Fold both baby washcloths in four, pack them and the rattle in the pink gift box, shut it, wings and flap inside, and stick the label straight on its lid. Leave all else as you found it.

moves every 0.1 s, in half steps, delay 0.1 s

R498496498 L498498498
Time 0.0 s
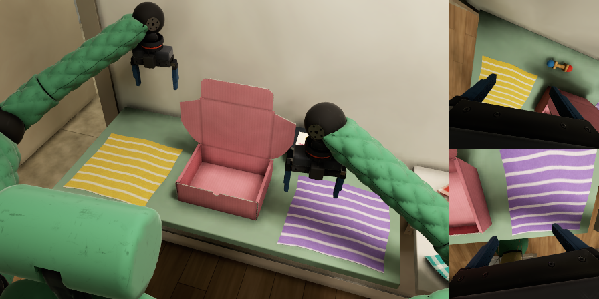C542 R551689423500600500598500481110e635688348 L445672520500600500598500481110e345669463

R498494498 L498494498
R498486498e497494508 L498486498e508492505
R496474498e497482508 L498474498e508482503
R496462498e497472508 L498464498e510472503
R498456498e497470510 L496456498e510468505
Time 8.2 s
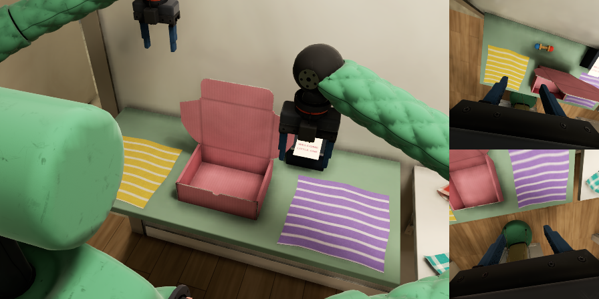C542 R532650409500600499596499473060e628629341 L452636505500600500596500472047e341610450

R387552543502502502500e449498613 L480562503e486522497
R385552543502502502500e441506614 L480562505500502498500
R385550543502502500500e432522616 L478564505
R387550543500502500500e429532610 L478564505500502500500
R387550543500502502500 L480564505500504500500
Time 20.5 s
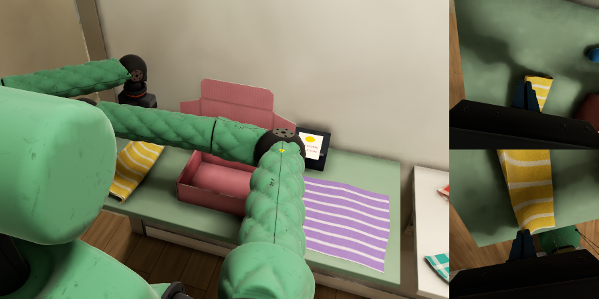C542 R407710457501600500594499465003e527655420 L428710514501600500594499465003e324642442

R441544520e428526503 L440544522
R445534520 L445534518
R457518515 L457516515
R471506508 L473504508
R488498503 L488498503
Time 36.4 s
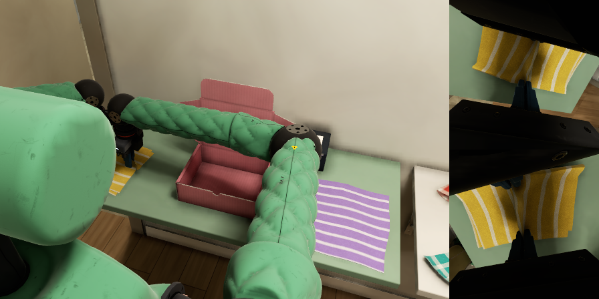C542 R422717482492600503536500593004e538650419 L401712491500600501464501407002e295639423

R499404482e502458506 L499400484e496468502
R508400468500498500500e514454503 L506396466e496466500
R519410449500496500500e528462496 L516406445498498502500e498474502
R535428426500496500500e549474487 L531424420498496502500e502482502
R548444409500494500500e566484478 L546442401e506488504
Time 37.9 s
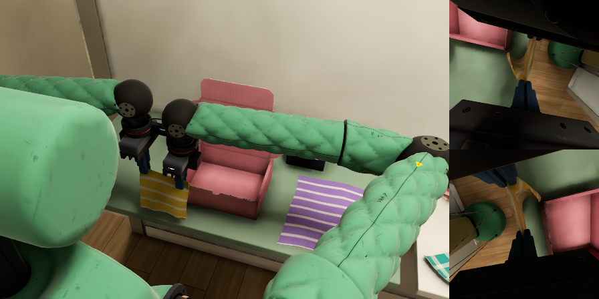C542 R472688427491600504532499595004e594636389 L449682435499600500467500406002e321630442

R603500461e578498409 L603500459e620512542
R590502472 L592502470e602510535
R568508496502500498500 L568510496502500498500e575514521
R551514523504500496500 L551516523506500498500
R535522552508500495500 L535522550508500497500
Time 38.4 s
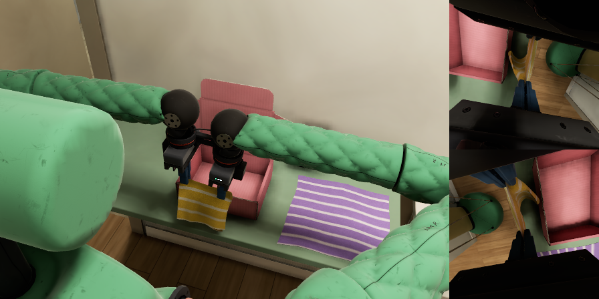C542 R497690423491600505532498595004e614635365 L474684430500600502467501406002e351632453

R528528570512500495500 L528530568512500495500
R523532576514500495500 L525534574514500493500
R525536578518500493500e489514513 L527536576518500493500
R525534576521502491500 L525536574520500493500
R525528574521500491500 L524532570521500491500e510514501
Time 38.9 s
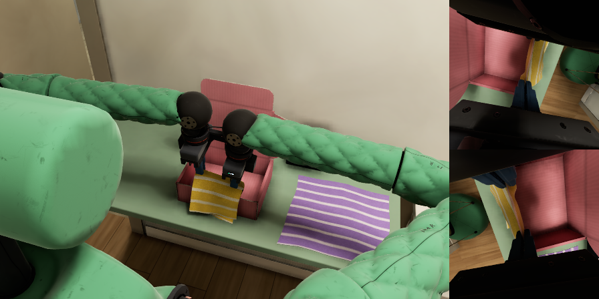C542 R505700443497598518532484593004e613638366 L482694449505599515467516407002e355636454

R520524563520500493500 L520528559519500491500
R516520557518500493500 L519524553518500493500
R513520545516500495500 L515522545516500495500
R510520539514500495500 L512522537512500495500
R508522533512500495500 L510528533512500495500
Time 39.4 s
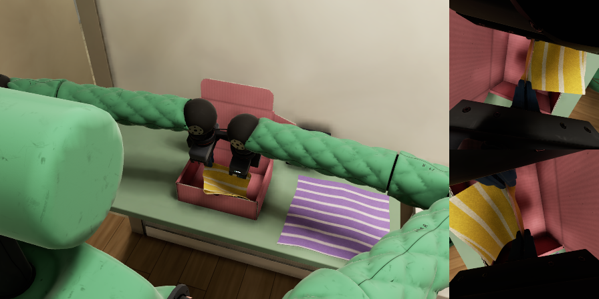C542 R510707458501595533530469590004e612642368 L487701463510595529468530410002e356639454

R508526531512500497500 L508532531512500495500
R508530527512500497500 L508538529512500495500
R507532520510500497500e489518509 L508542527510500497500e512524499
R505532516510500497500 L507542522510500497500e512524499
R503530514508500497500 L507538518508500497500e510524499
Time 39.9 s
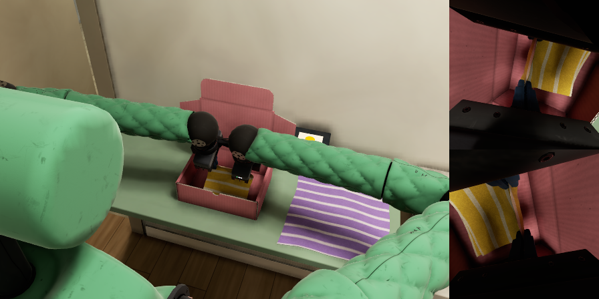C542 R512716465504591542529459586004e611646368 L489712471513591538470540414002e357644454

R499524508506500496500 L503530510506500496500
R500514504 L502518506
R498506500 L500508502
R498500498502500500500
L498496498502500500500
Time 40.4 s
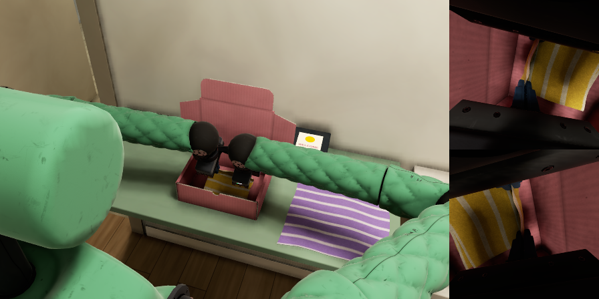C542 R512720466505590544529456585004e610649369 L490717473514590541470543415002e358647453

hold
R498496500
L498498500
hold
R496496500 L496498500
L496498500
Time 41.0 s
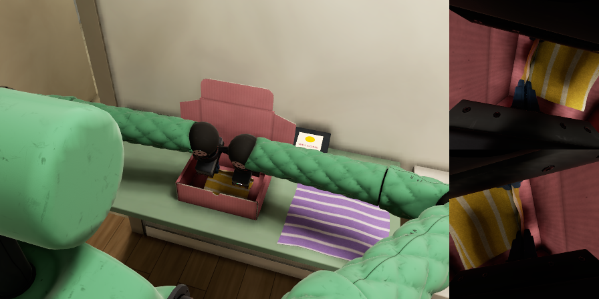C542 R512720466505589545529456585004e610649369 L490717473514590541470544415002e358647453

R496496500
hold
hold
hold
R498498498500500500514 L498498498500500500515
R498498498500500500512 L498498498500500500514
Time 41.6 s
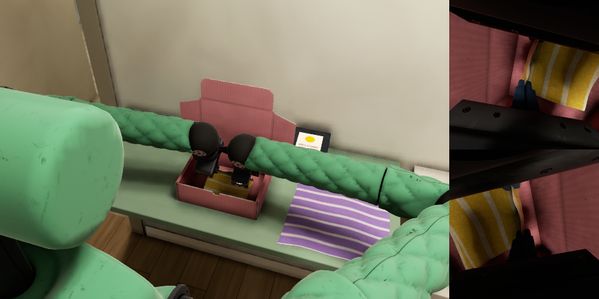C542 R512720467505589544529456585004e610649369 L490717473514590541470544415004e358647453

hold
L498496498500500500497
L498496498500500500492
hold
R498490500 L498492500500500498509
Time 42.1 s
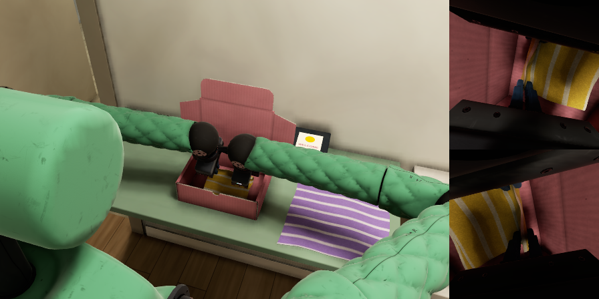C542 R512720466505589544529456585016e610649369 L490717473514590541470543415006e358647453

R500480502 L500482504
R500462500 L500464502
R498442494 L498444496
R503426480500504500500 L497434484500498500500
R512422467498512502500e515466487 L496432468498496500500
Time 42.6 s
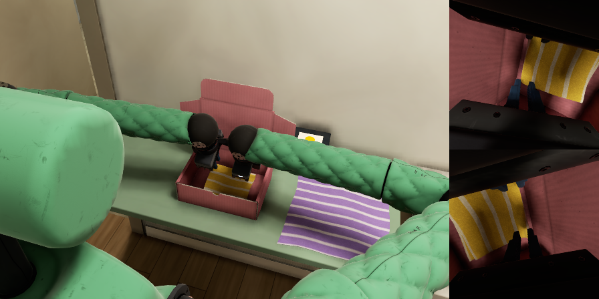C542 R513709465505589545530456585016e612644368 L490707473514590541471544415015e357642454

R535436458493528508526e522474473 L505442448496490500526
R567454458491548513500e527486460 L518454433494480498500
R591476458487562517500e531498448 L529470422492474497500
R605482459485570519500e532496444 L535474420492470497500
R607486459485572519500 L535476416492470497500e574510507
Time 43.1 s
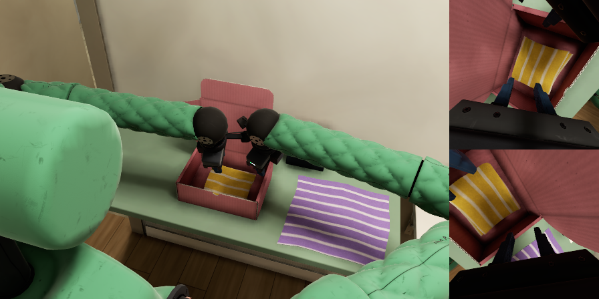C542 R529698456511593534564467570042e618639358 L495696457510592539485540409041e363640455

R607484457485574519500 L536476412490470495500e572512505
R599486462487570517500 L537478416490468495500
R594490470487568515500 L545486419488466495500
R583498485489558513500 L563498424486460495500
R568512506491542511500 L581514431484452493500e615524489
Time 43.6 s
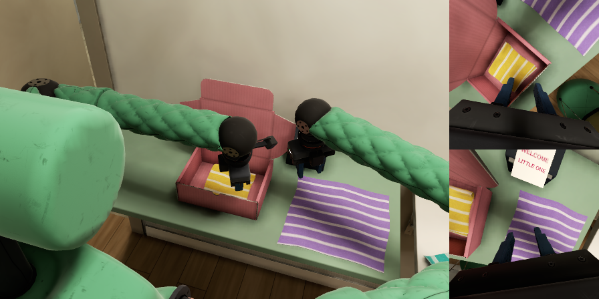C542 R559696447510599513599489513042e628638338 L509692433502595531520530407041e389645456

R559522520493534510500 L598526436484446493500e625510486
R550524527493528508500 L604530443484444493500e622530476
R548524529496526506500 L606534441483442491500e616556465
R548524529496524506500 L606534439483442491500
R548524529496524506500 L606532441485444491500
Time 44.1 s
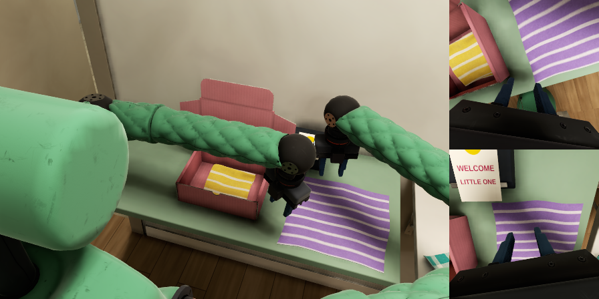C542 R574703454504600505599497485042e628641338 L538701417496599515567514427041e421655449

R548522529496526506500 L608532439485442491500
R544528527496524506500 L602536442485446491500
R539536525498520504500e488516523 L587542452487456491500e574554447
R525538518498514502500 L560544468490468493500e549542459
R510532507500508500500 L529536484496484496500
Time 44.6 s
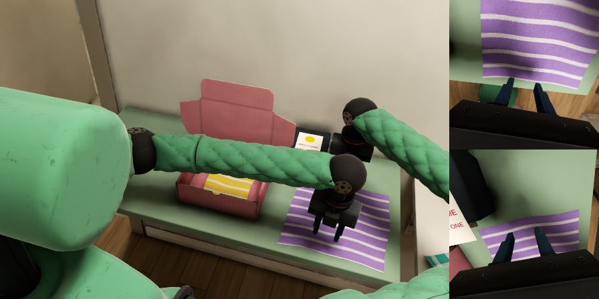C542 R585713461500600500594500466042e626644342 L563712404498600500593502462041e442669436

R500522500 L506524496500494496500
hold
R498498500500500500500
hold
hold
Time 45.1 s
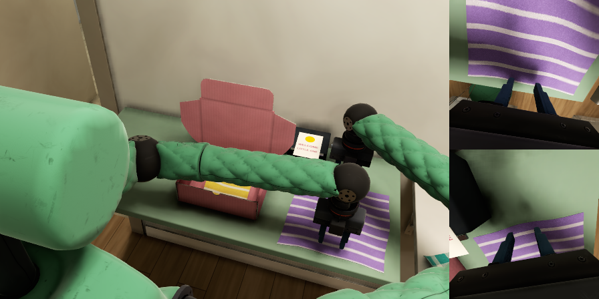C542 R586716462500600500594501465042e625646342 L564716404500600500594500465041e443671435

R498506496 L500510498
R496518494 L500522498
R495528492 L498528500
R496530494498498498500 L498528500
R496522496 L498524498
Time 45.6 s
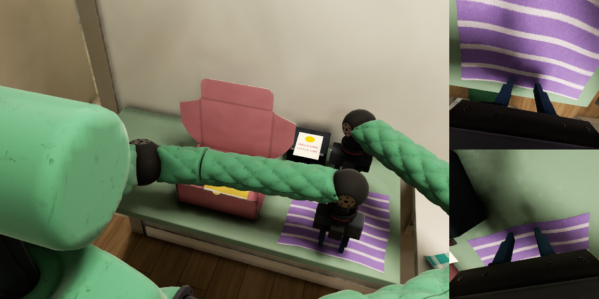C542 R586722461500600500594500466042e625648342 L565722404500600500594501465041e442674434

R496512500500500500500 L498514498
hold
hold
R498502498500500500490 L498502498498498500490
R498502498500500500490 L498502498498498500490
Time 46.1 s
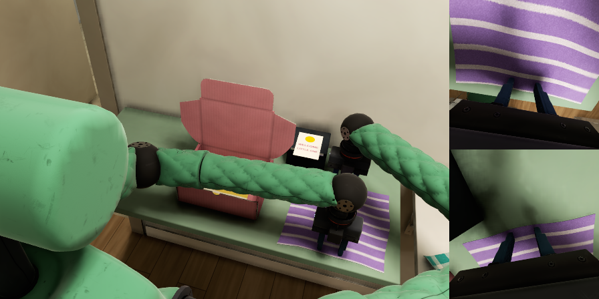C542 R585724461500600500594500466042e625649342 L565724404500600500594500465041e442676434

R498502498500500500490 L498502498500500500490
R498502498500500500490 L498502498500500500490
R498502498500500500490 L498502500500500500490
R498502498500500500490 L498502500500500500490
R498502498500500500490 L498502500500500500490
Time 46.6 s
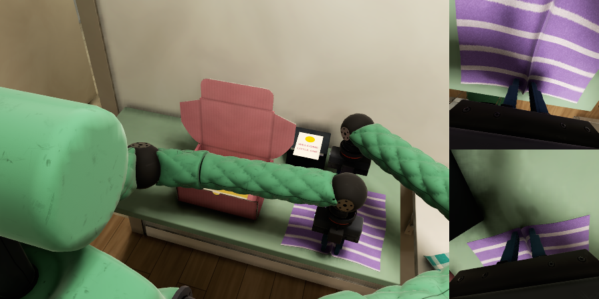C542 R585724461500600500594500466022e625649342 L565724404500600500594500465022e442676434

R498502498500500500490 L498502498500500500490
R498502498498500500490 L498502498500500498490
R498502498498500500493 L496502498500500498494
R498502498500500500494 L496502500500500500494
R498502498500500500494
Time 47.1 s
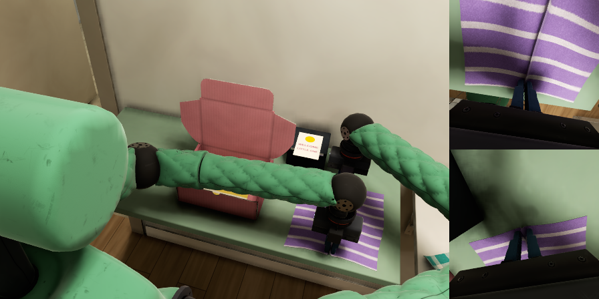C542 R585724461500600500594500466011e625649342 L565724404500600500594499465003e442676434

R498502498500500500495
hold
hold
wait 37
R498486498 L498486500
R498466498 L496466500e510482505
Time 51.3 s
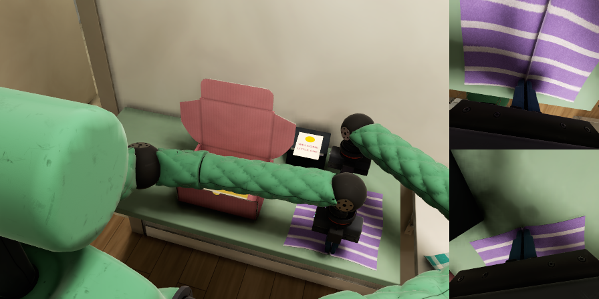C542 R586723461500600500594500466002e625649342 L565723404500600500594500465003e442675434

R496434500e502478506 L496436498
R490412499e501468510 L492412499
R482398503 L482400503
R471396508 L471398508e493452522
R463404514 L465404512e484424533
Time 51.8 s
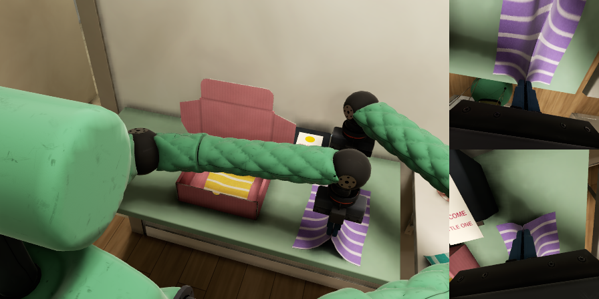C542 R582701462500600500594500466002e626640343 L562701405500600500594500465003e441664439

R461414516 L461414516e478426533
R459446513 L459448515e477464521
R463486510 L463486512e473498512
R486524503 L486524503
R514550493 L514550493
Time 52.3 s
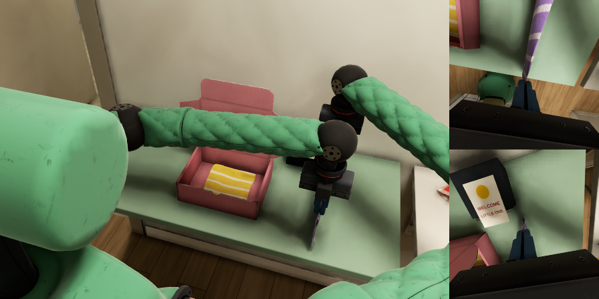C542 R574692465500600500594500466002e624638348 L553692408500600500594499465003e434655445

R539564482 L539566480
R554566477 L552566475
R558564476 L556564474
R560564474e508518474 L558562474
R558556476 L560558476
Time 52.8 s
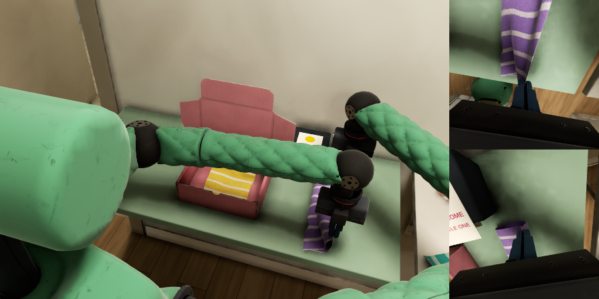C542 R587708460500600500594500466002e626643341 L566708404499600499594500465003e443662439

R558552476 L558554476e561520456
R558544476 L556542476e559512458
R556532478 L556532476
R541516483 L541516481
R527504488 L527506488
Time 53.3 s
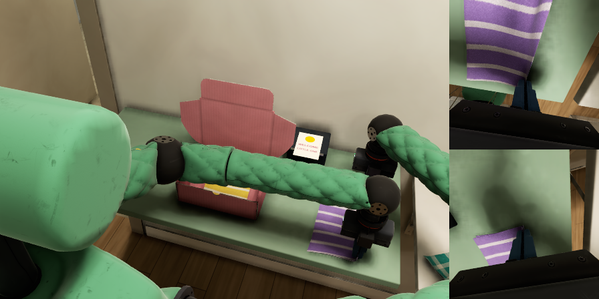C542 R604721454500600500594500466003e629645332 L583721397499600499594500465003e459667427

R510498493 L510500495
R500498498500500498523 L500498498500500498522
L498496498
R498496498
hold
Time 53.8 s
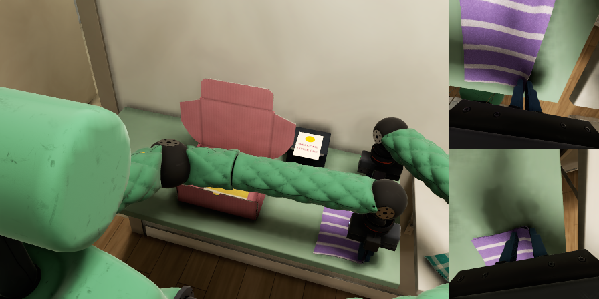C542 R605722454500600500594500466026e630645331 L584722397500600500594500465017e461667426

hold
hold
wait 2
R498484500500498500500 L496484500500502500500
R496470498500492500521 L494472502500508500521
R497464492500472500500 L483464511500526500500
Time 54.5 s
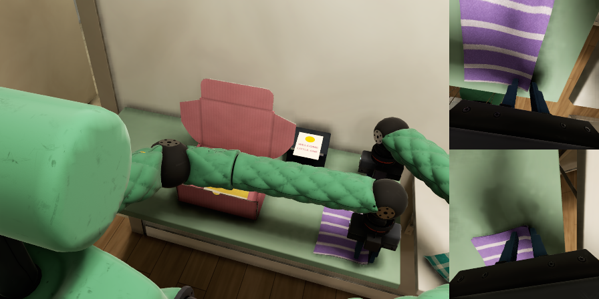C542 R605721453500600500594500466026e630645331 L584721397500600500593500464025e461667426

R495466484500452500500 L471466522500548500500
R495474480500432500500e502490494 L460474533500570500500e474468530
R493484478500416500500e502494494 L455484539500584500500
R496488476500410500500e503498492 L451490543500588500500
R496490474500410500500e503500490 L451492541500590500500
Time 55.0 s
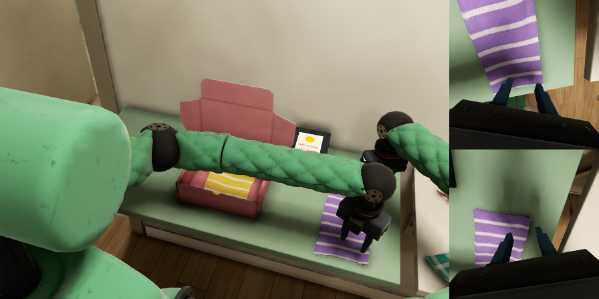C542 R604714449500600500597500524047e632641325 L575714405500600500559500419046e451658436

R494490474500412500500e503498492 L451490541500590500500
R492490469500414500500e503498490 L455490543500586500500
R487494457500424500500e505496478 L473496550500574500500
R478500444500440500500 L492500560500560500500
R470506432500458500500 L512506565500542500500
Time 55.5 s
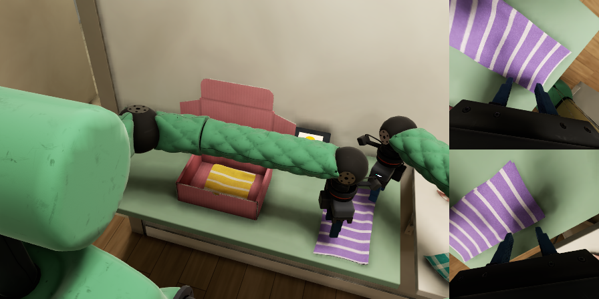C542 R603713440500600500554500584047e634639317 L566713417500600500487500401046e441652443

R467510426500472500500 L526508568500530500500
R470508436498482500500 L524506556500520500500
R479502457498488500500 L516504539502512498500
R485498479 L507500520
R494496494500498500500
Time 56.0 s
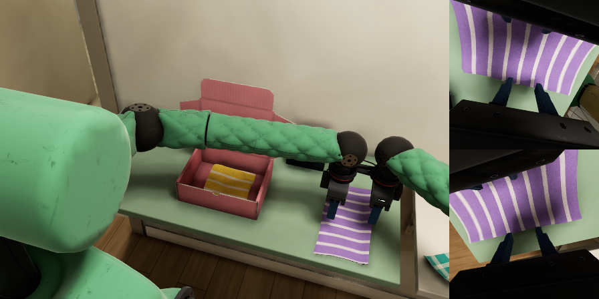C542 R596715425500600500534500594047e636638307 L571716432500600500465500406046e444651441

L498496498500500500500
R498498498
hold
hold
hold
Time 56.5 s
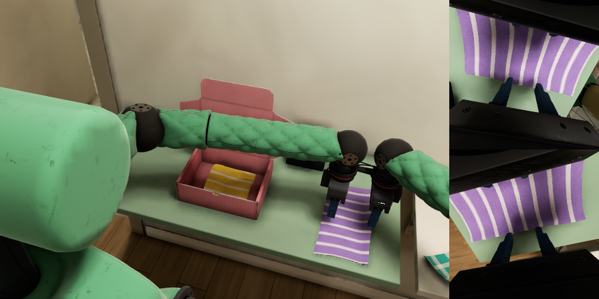C542 R596715425500600500534500594047e636638306 L571716432500600500465500406046e444651441

hold
hold
L498496498
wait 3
R494504500500502500500 L494504500
R490512501 L492512501
R490522503500502500500 L490522501500502500500
R490524505 L490526501
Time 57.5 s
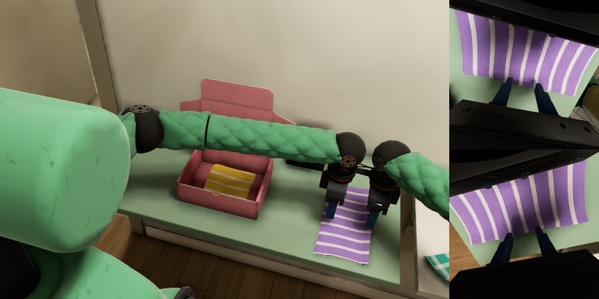C542 R595719425500600500535500594047e635640308 L570719433500600500465500406046e443653441

R492522501500502500500 L492524501e508512493
R494518500 L496518500
R498512498 L498510498
R498506498 L498506498
hold
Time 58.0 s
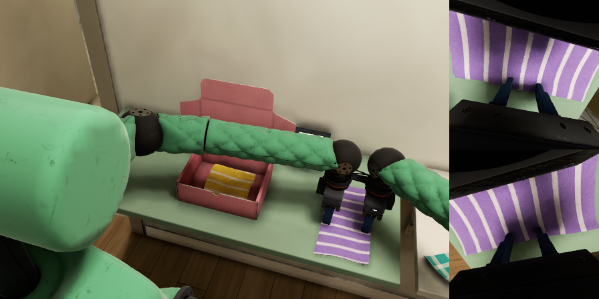C542 R594723425500600500536500593047e635641309 L569723433500600500464500407046e443655441

R498500500
R498500500500500500490 L498502498500500500490
L496502498500500500490
hold
hold
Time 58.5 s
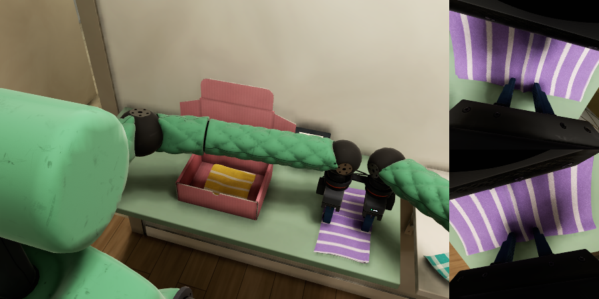C542 R594724426500600500536500593037e635641309 L569723433500600500464500407036e443655441

R498500498500500500490 L498502500500500500492
R498500498500500500490
hold
hold
R498500498500500500493 L496502498500500500490
L496502498500500500490
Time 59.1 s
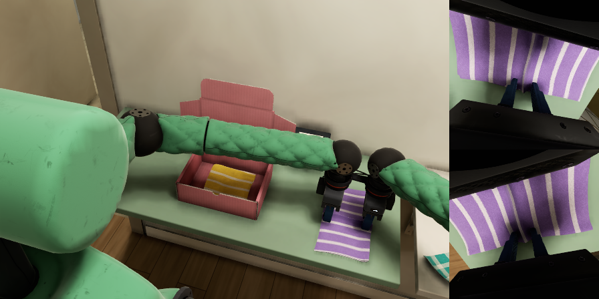C542 R594723426500600500536500593021e635641309 L569723433500600500464500407019e443655441

hold
R498500498500500500490 L498502500500500500492
R498500498500500500490
hold
R498500498498500500494 L496502498500500500494
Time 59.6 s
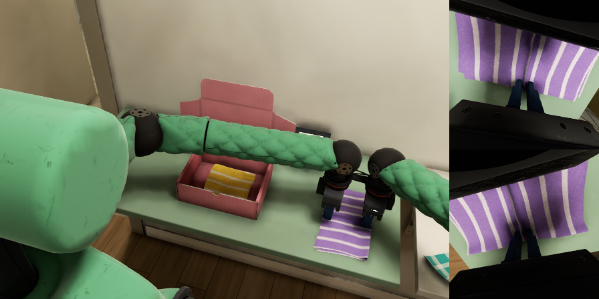C542 R594723426500600501536499593012e635641309 L569723433500600500464500407012e443655441

R498500498498500500494 L496502498500500500494
R498500498500500500494
R500502496
hold
hold
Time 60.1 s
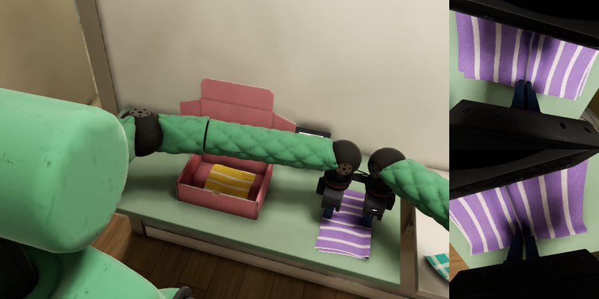C542 R594723426499600501536500593008e635641309 L569723433500600500464500407003e443655441

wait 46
R498494496 L498494498
R498486496 L498486498
R500474498 L496474500
R498466498e499492510 L496462500
R496468498e499490512 L496466498
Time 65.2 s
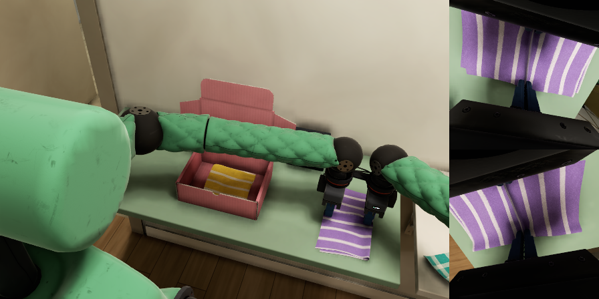C542 R594719426499600500536500593004e635640308 L569719433500600500464500407003e443653442

R496474498 L496476498
L498488500
hold
R498498500
hold
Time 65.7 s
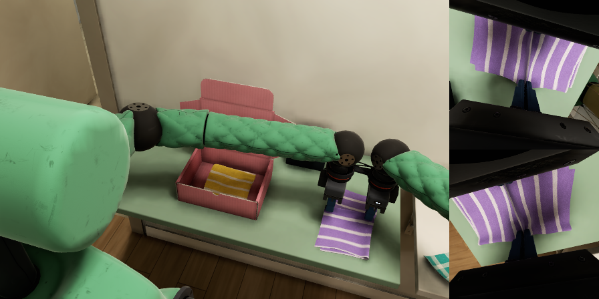C542 R594716425499600500536500593004e636638308 L569716433500600500464500407003e443651442

L496496498
L496496498500500500527
R498496498
hold
hold
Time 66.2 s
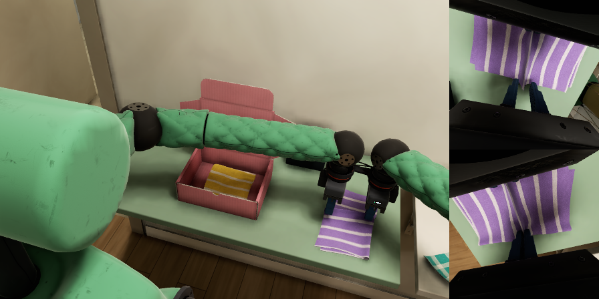C542 R594716426499600500536500593004e636638308 L569716433500600500464500407030e443651442

L498498498
L500500498500500496500
L502504496498500494500
L504510496497500490500
L508514495495500488500
L506512494497500490500
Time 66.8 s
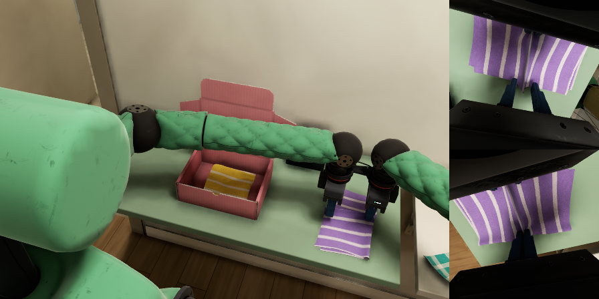C542 R594716426499600500536500593004e636638308 L570718433505600498464500407030e441655442

L504508494497500492500
hold
hold
hold
L498498498500500500470
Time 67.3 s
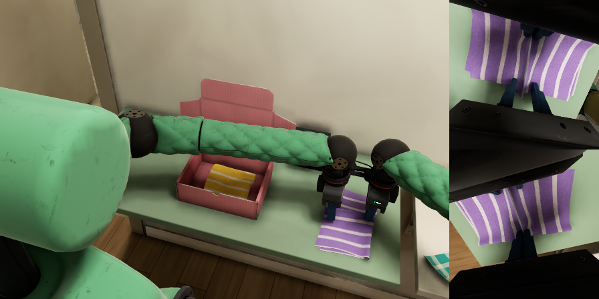C542 R594716425499600500536500593004e636638308 L572720432510599496464500407030e440657442

hold
hold
hold
hold
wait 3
R496478496 L496476496
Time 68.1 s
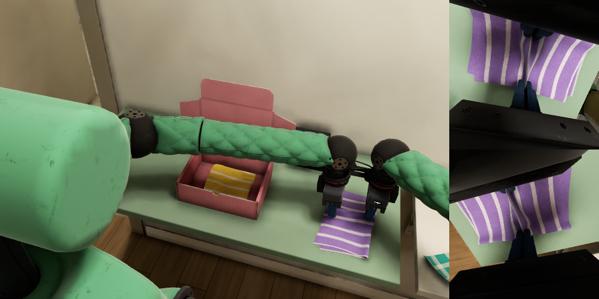C542 R594716426499600500536500593004e636638308 L572720432510599496464500407004e440657442

R494454494 L494450494
R493426490 L493420490e510462505
R487406483 L487400483e507450508
R468406474500498500500 L467396476
R442416466498496500500 L444412468500498500500
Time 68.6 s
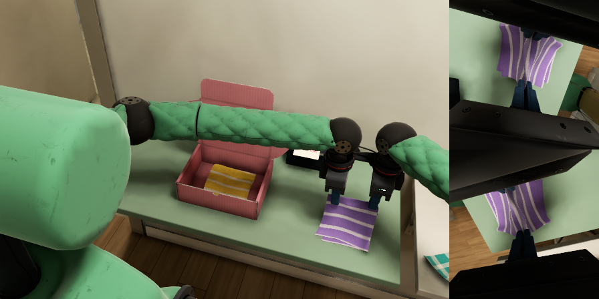C542 R591698422499600501536500593004e636633304 L568700428510599496464500407004e437646446

R415432458498496498500 L416430463500496500500
R393448453498496498500 L393448457500494500500
R379468454500496500500e498498528 L378470458e412496528
R370482460e495504542 L372484462
R366490465e492506562 L366492465
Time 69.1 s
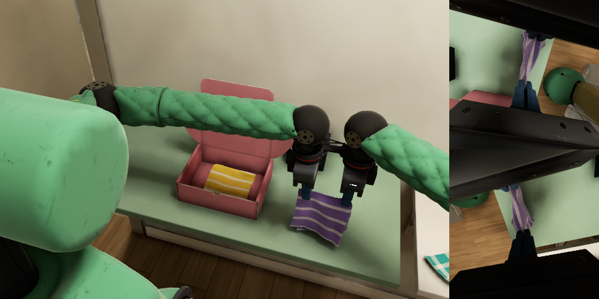C542 R562686410501600501533499595004e636631308 L540688418511599498467501405004e413642454

R367496473 L368494471
R364498489 L365498487
R363498507 L363498507
R364498523 L364500523
R370498534e447518641 L368500534
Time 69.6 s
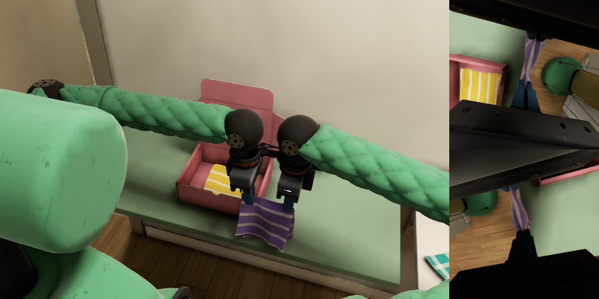C542 R531685408501600500533499595004e631634329 L509688415511599497467501406004e387644456

R373498536e437514640 L373500536
R382498534e434514628 L381500536
R402502534e437516606 L403502536
R427504539e449514581 L425504539502500500500
R467512548504500498500 L465512548504500500500
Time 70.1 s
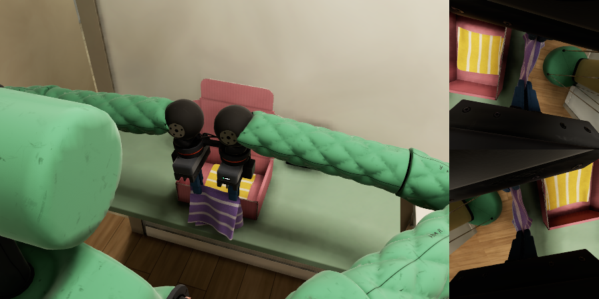C542 R499686419501600500533500594004e613638367 L477689426511599497467501406004e349643452

R496518560508500499500 L494518560508500499500
R516526569512500497500 L517526571512500497500e502508498
R525532572514500495500 L527530576514498495500e512510501
R529536576518500493500 L529534578518498493500e512510503
R527536576520498493500 L525536576521500491500
